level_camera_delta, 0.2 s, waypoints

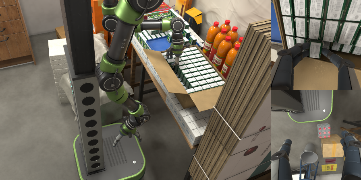R 20 1276 817, 0 100 0, 95 0 33, 126, tips 0 -75 146, 12 74 147, -12 74 147. L 264 1003 1205, -9 97 22, 33 24 -91, 29, tips 0 24 144, 12 -23 146, -12 -23 146. Base. Camera 1976, 4 72 69, 100 -5 0

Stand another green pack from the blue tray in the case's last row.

R500500500i500500500m500500500 L501510496509500503485t500494498i500506499m500505499 B500500500
